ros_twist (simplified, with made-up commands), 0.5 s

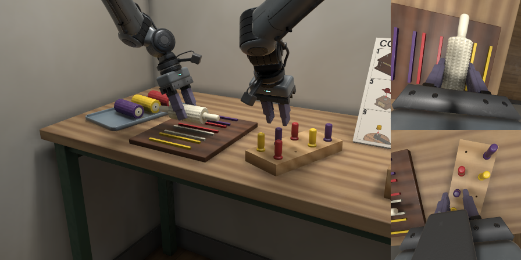R 140 -60 106, 43 0 -90, 0 -100 0, 31. L 129 209 81, 1 -39 -92, -100 0 -1, 46. Base. Camera -809 -456 459, 77 53 -35, 55 -83 -3

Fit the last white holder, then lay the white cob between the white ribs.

right_twist: {linear: {x: 0.000, y: 0.000, z: 0.000}, angular: {x: 0.00, y: 0.00, z: 0.00}}
right_gripper: {position: 0.031}
left_twist: {linear: {x: -0.001, y: -0.001, z: -0.072}, angular: {x: 0.01, y: 0.02, z: -0.02}}
left_gripper: {position: 0.061}
cmd_vel: {linear: {x: 0.000, y: 0.000}, angular: {z: 0.000}}
